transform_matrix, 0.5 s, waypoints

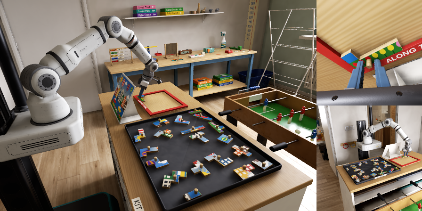R 542 354 36, -36 18 -91, -45 -90 0, 19. Base. Camera 235 -861 536, 30 85 -42, 93 -36 -5
matrix: 0.818 -0.445 -0.364 0.542 -0.406 -0.895 0.182 0.354 -0.407 -0.001 -0.913 0.036; gripper: 0.019
base: 0.000 0.000 0.000

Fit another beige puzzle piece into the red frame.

matrix: 0.814 -0.453 -0.362 0.546 -0.414 -0.891 0.185 0.344 -0.407 -0.001 -0.913 0.064
